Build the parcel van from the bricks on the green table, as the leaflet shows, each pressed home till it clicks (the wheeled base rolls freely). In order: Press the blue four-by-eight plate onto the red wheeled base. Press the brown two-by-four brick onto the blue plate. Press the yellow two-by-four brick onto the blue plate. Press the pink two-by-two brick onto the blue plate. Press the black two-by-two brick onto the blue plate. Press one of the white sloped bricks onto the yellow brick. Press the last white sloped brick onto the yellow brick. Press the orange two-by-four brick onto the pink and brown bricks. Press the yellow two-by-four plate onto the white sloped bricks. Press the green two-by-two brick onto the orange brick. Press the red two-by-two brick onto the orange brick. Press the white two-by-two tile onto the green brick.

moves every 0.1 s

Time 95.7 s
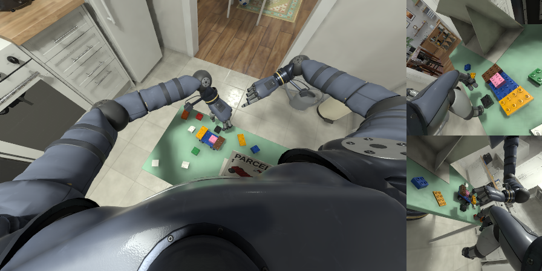C567 R556635352464593511421477443052t515501624i515592625m506544574r490540566l479539560e619572295 L517642326503600503421500562046t515484625i524423625m507422625r490460566l479461560e432584303 E487567

L502524504496491503500
L501520503498494502500
L500512501499497501500
hold
hold
hold
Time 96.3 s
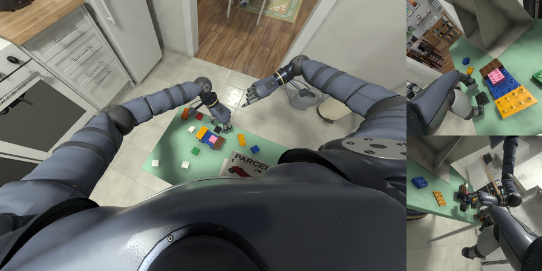C567 R556635352464593511421477443052t515501624i515592625m506544574r490540566l479539560e619573295 L518649327500600500417500555046t515484625i524423625m507422625r490460566l479461560e435588302 E487567

hold
L501509500
L501518500501501499500
L500519500
L500515500500500500500
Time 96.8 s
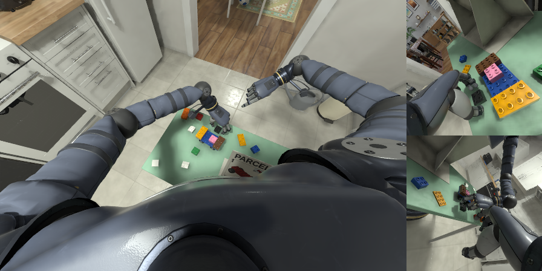C567 R556635352464593511421477443052t515501624i515592625m506544574r490540566l479539560e619573295 L518656327500600500417500556046t515484625i524423625m507422625r490460566l479461560e436591300 E487567

L500508500
hold
hold
Lt500494500i500504500m500504500
Lt500487500i500512500m500512500
Lt500487500i500512500m500512500
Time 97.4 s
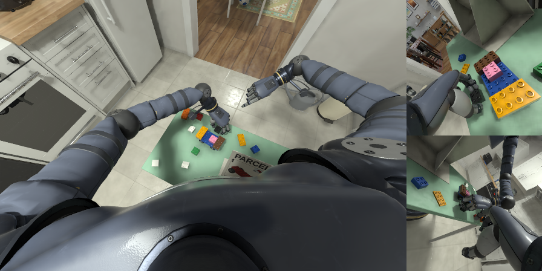C567 R556635352464593511421477443052t515501624i515592625m506544574r490540566l479539560e619573295 L518657327500600500417500556030t515476625i524431626m507430626r490460566l479461560e437591300 E487567

Lt500489500i500511500m500512500
Lt501487496i499505498m499504498r500500499l500499499
Lt503470488i497512495m499511494r500500497l500500498
Lt506456478i496519492m499518490l501500497
Li497522492m499520490r500500497l501499497
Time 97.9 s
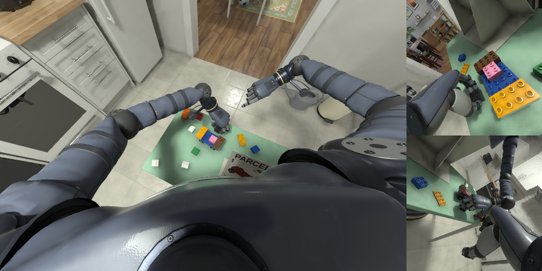C567 R556635352464593511421477443052t515501624i515592625m506544574r490540566l479539560e619573295 L518657327500600500417500556025t515472624i523431625m506431625r490460563l479461557e437591300 E487567

Lt506458479i498525491m499523490r500500497l501499497
Lr500500497
Lr500500497l500500498
L500499500
L500491500r500499497l500500498e496493504
